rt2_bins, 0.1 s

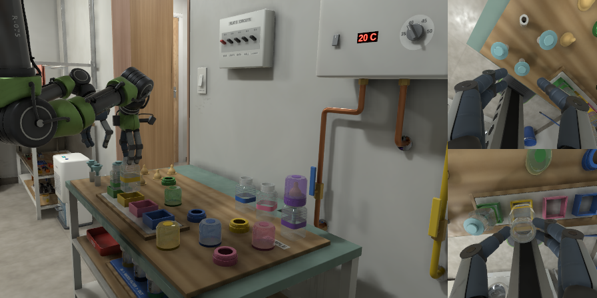R 400 0 168, 1 -1 -100, 0 -100 1, 34, tips 0 -26 145, 12 24 147, -12 25 147. L 385 285 172, 1 -1 -100, 58 -82 1, 48, tips 0 33 145, 12 -32 147, -12 -32 147. Base. Camera 11 -1039 400, 57 80 -18, 81 -58 2

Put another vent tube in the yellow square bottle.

0 128 128 128 128 128 128 217 128 128 128 128 128 128 128 128 128 126 139 121 129 128 132 157 128 128 128 128 128 128 128 128 128 128 128 128
